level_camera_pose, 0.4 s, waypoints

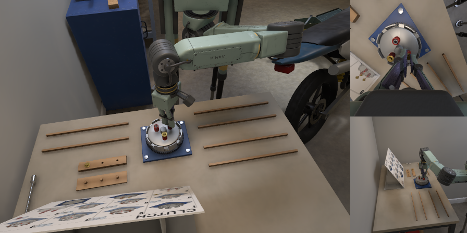R -39 561 450, 0 100 0, 48 0 88, 6. Base. Camera 661, -3 77 64, 100 4 0
R490640362500600500548500588006 B500500500

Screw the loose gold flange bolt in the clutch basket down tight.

R490640362500600500599500516000
